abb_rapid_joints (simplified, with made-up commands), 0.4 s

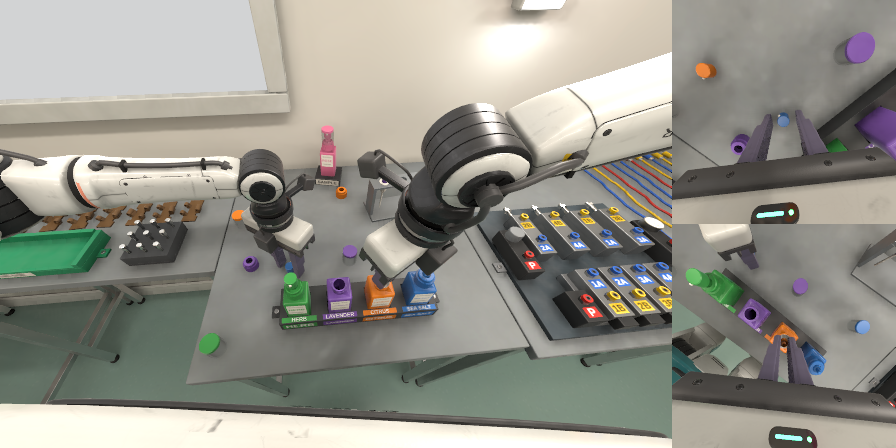R joints 123 29 -114 130 -78 63 55, 333 -72 125, 11 8 -99, 62 -78 0, 13. L joints 84 35 -96 110 82 -83 -132, 407 120 16, 0 0 -100, -46 -89 0, 42. Torso joints 370. Base. Camera 147 3 485, 64 3 -77, 4 -100 0
T_ROB_R: MoveAbsJ [123.1,28.6,-114.3,129.6,-78.0,62.7,55.2], v10, fine, tool0;
T_ROB_R: g_MoveTo 12.7;
T_ROB_L: MoveAbsJ [83.7,35.2,-95.7,109.8,82.1,-82.9,-131.9], v10, fine, tool0;
T_ROB_L: g_MoveTo 41.7;
Set_torso [370.1];
Set_base [0.0,0.0,0.0];

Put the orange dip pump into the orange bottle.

T_ROB_R: MoveAbsJ [123.0,28.5,-114.4,129.6,-78.2,62.6,55.8], v10, fine, tool0;
T_ROB_R: g_MoveTo 24.7;
T_ROB_L: MoveAbsJ [83.8,35.2,-95.7,109.9,82.1,-82.9,-131.8], v10, fine, tool0;
T_ROB_L: g_MoveTo 12.2;
Set_base [-0.1,0.0,0.0];
